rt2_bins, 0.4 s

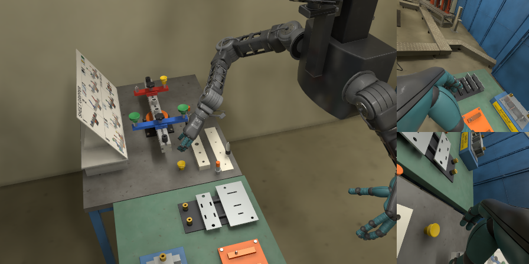R 569 -174 131, 43 -35 -83, 62 79 -1, 65, tips 15 7 124, 23 87 126, 6 87 126, -10 40 66. L 327 542 403, 63 -45 -63, -40 -89 24, 96, tips 15 12 123, 21 -106 124, 4 -106 125, -13 -107 122. Base. Camera 908 959 1202, -26 -71 -65, -93 36 -3

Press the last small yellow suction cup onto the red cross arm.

0 140 145 97 128 125 114 82 128 128 128 128 128 128 128 128 128 128 128 128 128 128 128 128 128 128 0 128 128 128 128 128 128 128 128 128 128 128 128 128 128 128
